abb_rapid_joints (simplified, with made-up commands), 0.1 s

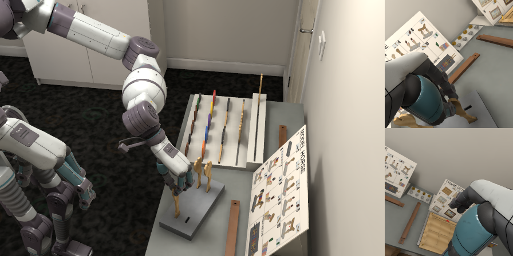R joints 79 78 -41 110 78 -86 28, 600 -479 531, 0 0 -100, 100 0 0, 119, tips 21 -14 152, 30 130 154, 6 130 155. L joints 68 20 -72 98 29 -79 59, 702 -101 153, 2 1 -100, -98 20 -2, 0, tips 21 -47 153, 34 -66 154, 7 -67 154. Torso joints 559. Base. Camera 1032 -919 1152, -24 72 -65, 95 30 -2
T_ROB_R: MoveAbsJ [79.1,77.8,-41.2,110.0,77.9,-86.2,27.8], v10, fine, tool0;
T_ROB_R: g_MoveTo 119.0;
T_ROB_R: Set_thumb [21.3,-13.6,151.9];
T_ROB_R: Set_index [29.9,129.6,153.6];
T_ROB_R: Set_middle [5.8,130.3,154.5];
T_ROB_L: MoveAbsJ [67.8,20.3,-72.4,97.6,28.6,-79.0,59.4], v10, fine, tool0;
T_ROB_L: g_MoveTo 0.0;
T_ROB_L: Set_thumb [20.6,-46.8,152.5];
T_ROB_L: Set_index [34.2,-66.2,154.0];
T_ROB_L: Set_middle [7.1,-66.8,153.8];
Set_torso [558.9];
Set_base [0.0,0.0,0.0];

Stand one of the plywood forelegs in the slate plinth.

T_ROB_R: Set_thumb [21.2,-13.5,151.9];
T_ROB_R: Set_index [30.0,129.5,153.6];
T_ROB_L: MoveAbsJ [67.5,20.3,-72.5,97.5,28.2,-78.6,59.4], v20, fine, tool0;
T_ROB_L: Set_thumb [23.8,-74.8,140.6];
T_ROB_L: Set_index [30.4,-51.7,147.4];
T_ROB_L: Set_middle [7.3,-54.6,147.8];
Set_base [0.0,0.1,0.0];
